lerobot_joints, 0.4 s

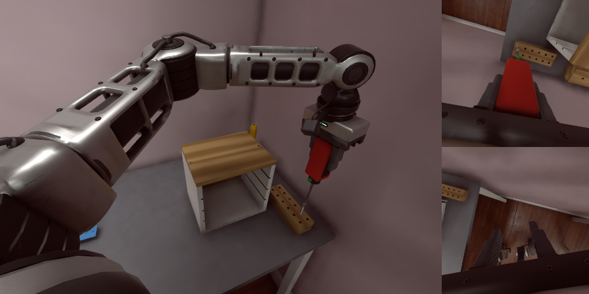R joints 87 68 -65 134 89 -95 -114, 370 -230 1117, 33 7 -94, -1 -100 -8, 45. L joints 103 25 -97 82 97 -82 30, 529 86 1082, 15 -8 -99, 44 90 0, 42. Torso joints 470. Base. Head 39 35. Camera 109 55 1360, 64 51 -58, 63 -78 0
{"right_j1.pos": 87.4, "right_j2.pos": 67.9, "right_j3.pos": -65.3, "right_j4.pos": 133.7, "right_j5.pos": 88.7, "right_j6.pos": -95.0, "right_j7.pos": -113.7, "right_grip.pos": 41, "left_j1.pos": 102.8, "left_j2.pos": 25.0, "left_j3.pos": -96.9, "left_j4.pos": 81.8, "left_j5.pos": 97.1, "left_j6.pos": -81.9, "left_j7.pos": 30.4, "left_grip.pos": 38, "t1.pos": 470.4, "forward.pos": 0.0, "left.pos": 0.0, "turn_left.pos": 0.0, "pan.pos": 38.9, "tilt.pos": 35.1}

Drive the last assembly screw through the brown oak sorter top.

{"right_j1.pos": 88.2, "right_j2.pos": 58.2, "right_j3.pos": -61.9, "right_j4.pos": 134.3, "right_j5.pos": 87.7, "right_j6.pos": -87.0, "right_j7.pos": -97.1, "right_grip.pos": 41, "left_j1.pos": 111.6, "left_j2.pos": 23.1, "left_j3.pos": -93.5, "left_j4.pos": 77.7, "left_j5.pos": 103.0, "left_j6.pos": -91.3, "left_j7.pos": 35.9, "left_grip.pos": 29, "t1.pos": 470.1, "forward.pos": 0.1, "left.pos": 0.0, "turn_left.pos": 0.0, "pan.pos": 38.8, "tilt.pos": 35.1}
